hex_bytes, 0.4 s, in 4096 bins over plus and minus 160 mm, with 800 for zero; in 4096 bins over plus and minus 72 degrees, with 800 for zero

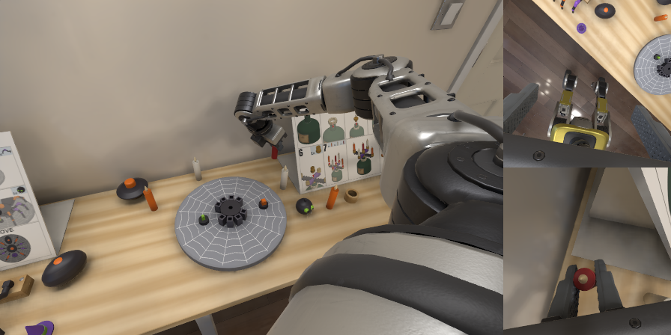R 78 441 612, 41 82 40, 70 1 -72, 19. L -310 20 109, 0 100 0, 67 0 74, 110. Base. Head -48 41. Camera 1319, 0 66 75, 100 0 0

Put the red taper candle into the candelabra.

8919B9439800800800E19800800800800800800000800800800800800
